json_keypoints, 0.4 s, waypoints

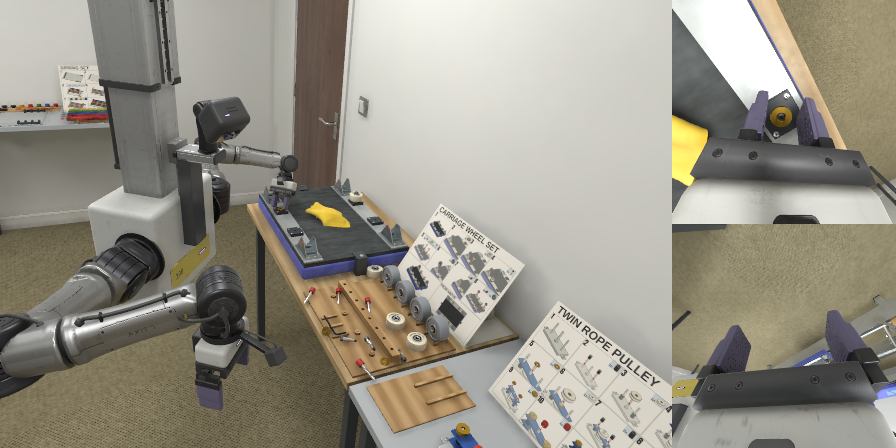R 406 -448 315, 0 0 -100, 0 -100 0, 94. L 113 657 100, -3 -45 -89, -100 6 1, 38. Base. Camera 689 -986 932, -18 87 -46, 97 23 7
{"right": {"points": [406.4, -447.9, 435.2, 406.3, -391.0, 315.2, 406.4, -505.0, 315.3]}, "left": {"points": [116.6, 712.0, 206.4, 83.7, 659.4, 99.8, 141.3, 655.6, 99.4]}, "base": [0.0, 0.0, 0.000]}

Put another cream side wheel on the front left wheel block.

{"left": {"points": [134.9, 749.3, 246.5, 102.2, 697.0, 139.7, 159.8, 693.0, 139.6]}, "base": [-0.1, 0.2, 0.000]}
